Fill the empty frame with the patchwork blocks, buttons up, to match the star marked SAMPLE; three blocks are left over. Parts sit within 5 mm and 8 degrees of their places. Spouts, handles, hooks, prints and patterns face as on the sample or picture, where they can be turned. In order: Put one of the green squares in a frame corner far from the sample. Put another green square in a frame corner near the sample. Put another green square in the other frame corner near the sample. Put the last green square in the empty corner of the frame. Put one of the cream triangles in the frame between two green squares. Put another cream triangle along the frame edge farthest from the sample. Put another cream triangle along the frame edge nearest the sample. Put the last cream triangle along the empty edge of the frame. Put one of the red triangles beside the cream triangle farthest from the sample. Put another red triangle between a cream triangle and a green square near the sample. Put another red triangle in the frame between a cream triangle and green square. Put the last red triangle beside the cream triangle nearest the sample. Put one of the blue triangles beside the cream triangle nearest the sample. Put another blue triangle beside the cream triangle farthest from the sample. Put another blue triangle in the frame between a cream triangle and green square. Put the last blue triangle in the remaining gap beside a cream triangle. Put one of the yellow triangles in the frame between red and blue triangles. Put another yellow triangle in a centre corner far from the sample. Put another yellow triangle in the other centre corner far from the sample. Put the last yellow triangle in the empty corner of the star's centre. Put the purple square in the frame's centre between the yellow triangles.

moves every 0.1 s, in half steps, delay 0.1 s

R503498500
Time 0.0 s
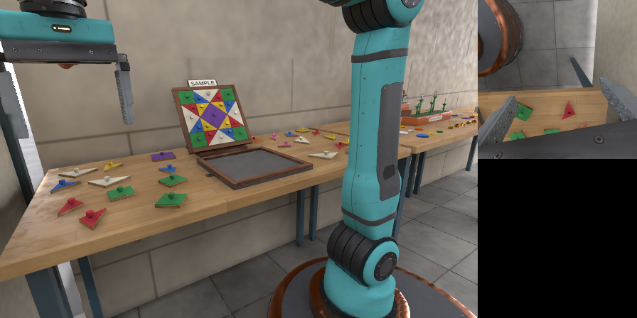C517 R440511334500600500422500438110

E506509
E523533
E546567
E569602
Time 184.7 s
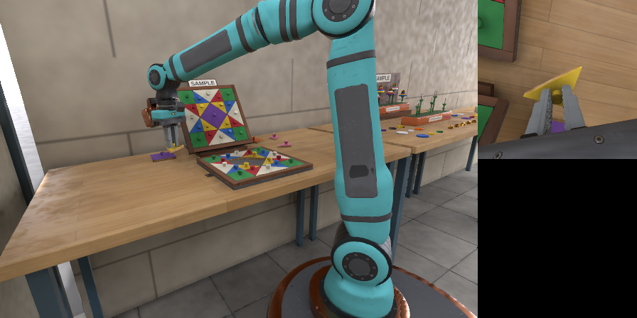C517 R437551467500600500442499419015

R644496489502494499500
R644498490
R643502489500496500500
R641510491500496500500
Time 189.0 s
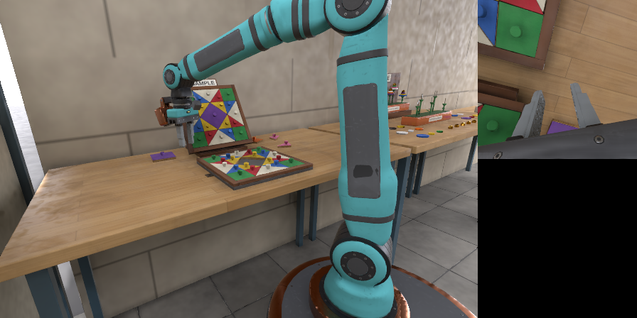C517 R443551473501600500446500416036

R373502573
R388512588
R405526600
R429542597
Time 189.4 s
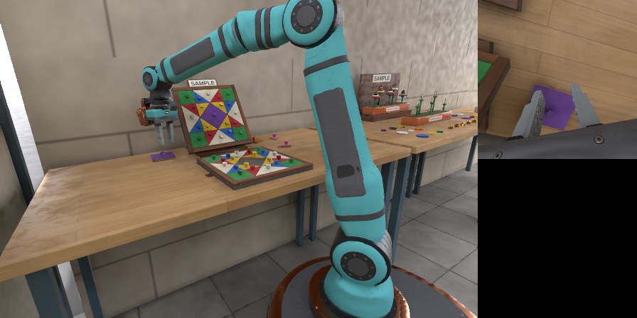C517 R422552485501600500445500416036

R454554580501502502500
R479550552
R494532528
hold
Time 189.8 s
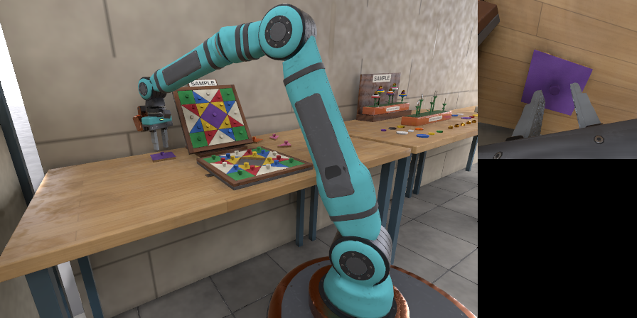C517 R414560498500600500444500417036

R501502502500500500500
hold
hold
R503512501
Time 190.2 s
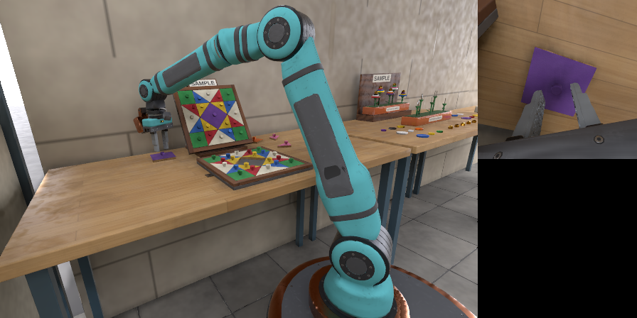C517 R414561498500600500444500417036

R504526502
R504532502
R504526502
hold
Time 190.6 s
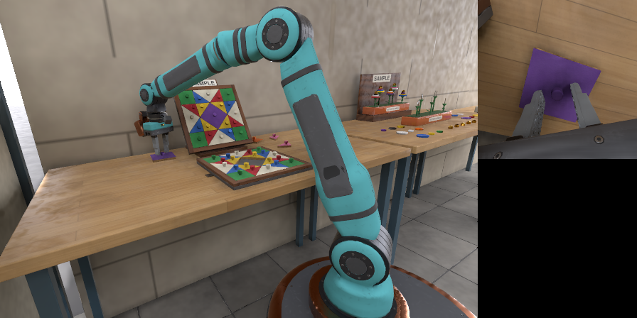C517 R414566499501600500444500417036

hold
hold
R503498498500500500476
hold
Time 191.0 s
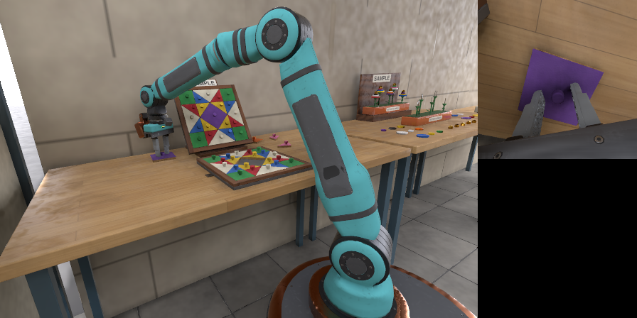C517 R415567499500600500444500417036

hold
hold
R503492501
R503470501500502500500
R501442494500506500500
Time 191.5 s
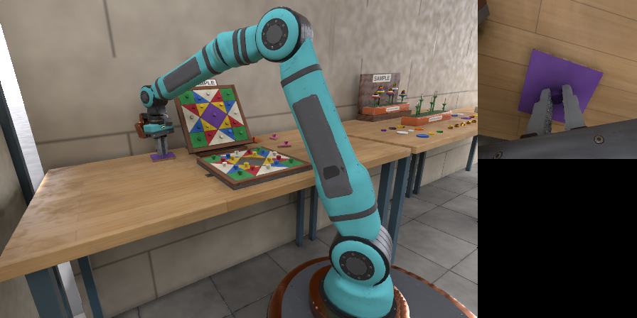C517 R415567499501600500444500417015

R493418468501512502500
R490410436501518502500
R504428402500522500500
R531452384498526501500
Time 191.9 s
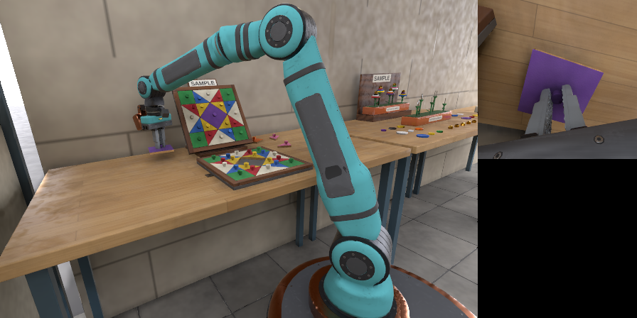C517 R414558496500600500441500419015

R567476385498526501500
R599490397498526501500
R620494415500526500500
R633496432500526500500
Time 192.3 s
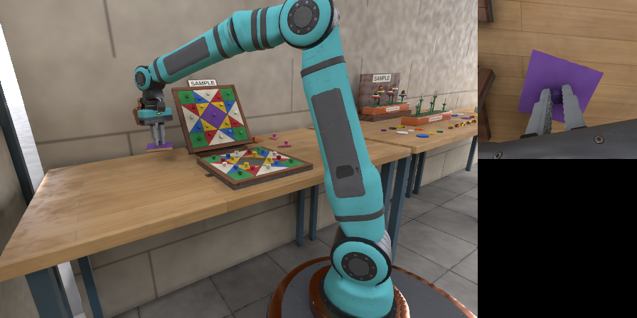C517 R421551477500600500429500429015

R641498445499526499500
R646498457498526499500
R647498464498526499500
R648496468500526500500
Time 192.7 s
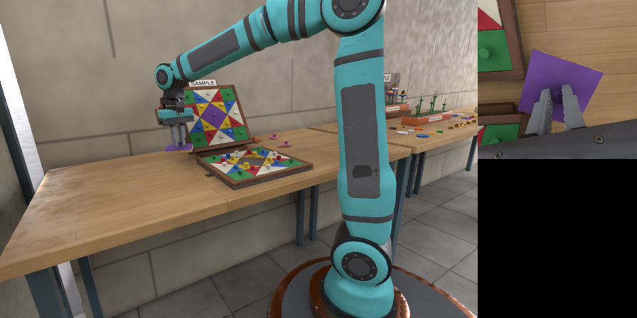C517 R443551467500600500420500440015

R650496472500526500500
R651498477500526500500
R651498479501526498500
R650500482501526498500
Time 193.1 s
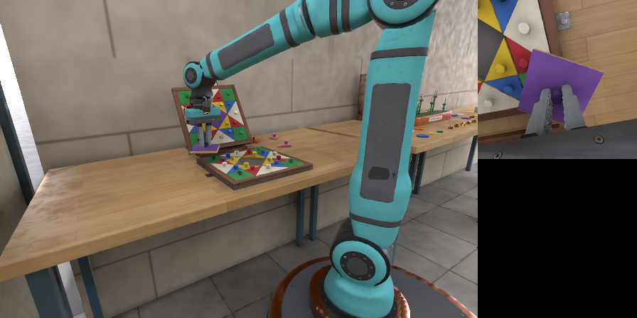C517 R467551462499600500412499453015

R650506484501526498500
R645516488501524498500
R622530490501522498500
R591538494501518498500
